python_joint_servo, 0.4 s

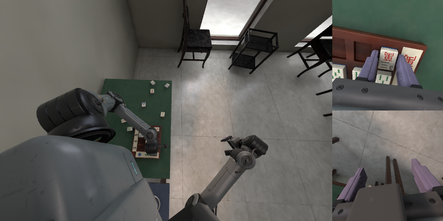R joints 21 -5 -14 83 1 -105 13, 535 -119 218, 0 0 -100, 0 -100 0, 94. L joints 2 38 -69 110 -45 -69 -97, 134 119 41, 0 0 -100, -54 -84 0, 39. Torso joints 622. Base. Head 59 69. Camera 189 48 929, 19 31 -93, 86 -51 0
right.servo_j([0.371, -0.089, -0.243, 1.457, 0.025, -1.837, 0.234])
right.gripper.move(0.094)
left.servo_j([0.039, 0.657, -1.205, 1.916, -0.780, -1.202, -1.689])
left.gripper.move(0.039)
torso.move(0.622)
base.move(0.000, 0.000, 0.000)
head.move(1.035, 1.200)

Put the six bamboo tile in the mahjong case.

right.servo_j([0.371, -0.090, -0.244, 1.458, 0.026, -1.840, 0.234])
left.servo_j([-0.019, 0.679, -1.125, 1.980, -0.861, -1.230, -1.657])
torso.move(0.621)
